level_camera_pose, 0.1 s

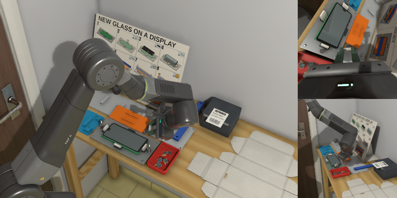R 33 997 878, -45 79 43, 4 -46 89, 23. Camera 1051, 2 69 72, 100 -2 0
R508749469455579543504454589023

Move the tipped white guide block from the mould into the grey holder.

R512750470448574543517459590000
